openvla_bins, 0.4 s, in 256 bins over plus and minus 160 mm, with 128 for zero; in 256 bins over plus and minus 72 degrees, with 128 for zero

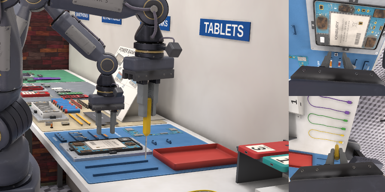R 6 33 1071, -4 98 18, -77 9 -63, 15. L -129 114 1601, -4 98 18, -91 4 -41, 36. Base. Camera 1301, 4 -98 -18

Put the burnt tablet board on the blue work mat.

128 128 128 128 128 128 0 151 137 68 128 128 128 83 128 128 128
